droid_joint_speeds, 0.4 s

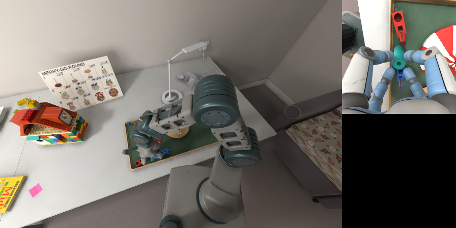R joints 17 -107 27 114 0 39 105, 220 310 832, 0 0 -100, 96 -27 0, 34, tips 0 -26 158, 26 0 158, 0 26 157, -26 0 158. Torso joints 564. Base. Head 8 55. Camera 11 174 1525, 57 8 -82, 14 -99 0

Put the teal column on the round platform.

[-0.01, 0.01, 0.07, 0.00, 0.00, -0.08, 0.00, 0.79, 0.000, 0.000, 0.000, 0.000, 0.000, 0.000, 0.000, 0.000, 0.000, 0.000, 0.000, 0.000, 0.000, 0.000, 0.000, 0.000, 0.00, 0.00]
